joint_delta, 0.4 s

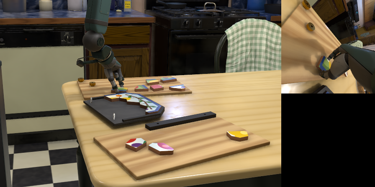R joints -49 89 104 -55 -32, 342 316 772, 33 -10 -94, 28 96 0, 28, tips 15 17 124, 15 75 126, 6 44 63. Torso joints 877. Base. Camera 409 -1138 1198, 1 96 -29, 100 0 2

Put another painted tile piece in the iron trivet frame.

R512473509553636485t500514498i501486498m500501499 B500500500
